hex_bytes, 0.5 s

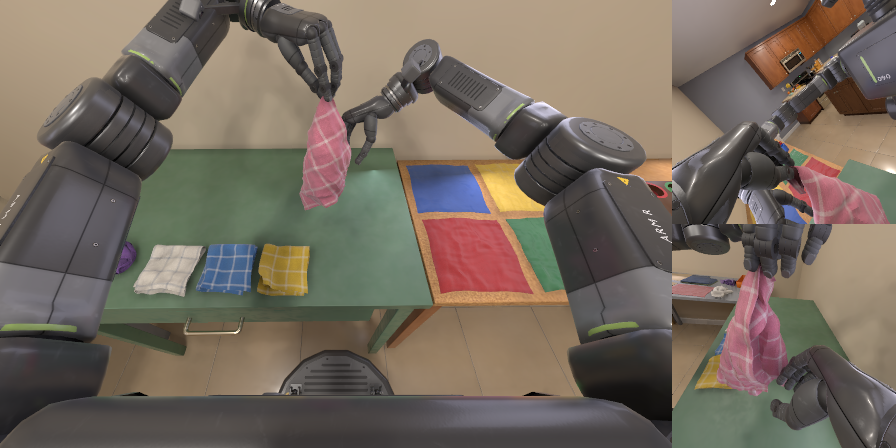R 35 342 454, -19 87 -46, -94 -3 34, 21, tips 15 29 124, 21 64 125, 4 65 125, -12 66 122, -27 68 109. L -19 184 422, 43 87 -25, -75 50 44, 0, tips 14 -41 125, 21 -53 126, 4 -49 126, -12 -46 121, -28 -49 109. Base. Head 0 52. Camera 1417, 0 80 60, 100 0 0

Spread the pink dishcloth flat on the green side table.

9247DB89A8438017DFC6B8008008008008008008008008008008008008008008008027FE800800800800FFF800800800800800800800800800800800800800800800800800800800800
